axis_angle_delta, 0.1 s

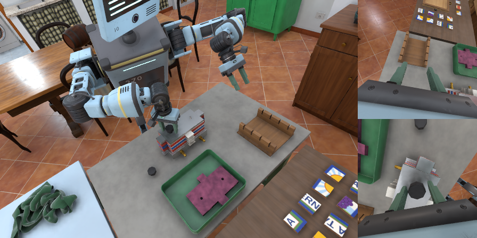R 499 3 135, 0 0 -100, -66 -75 0, 52. L 499 375 226, 62 16 -76, 25 -97 0, 52. Base. Camera 1068 -92 810, -66 17 -73, 39 91 -14

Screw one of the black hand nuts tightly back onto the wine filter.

right position: 0.0 0.0 0.0; rotation: 0.00 0.00 1.00 27.2
left position: 0.0 0.0 0.1
base: 0.0 0.0 0.0
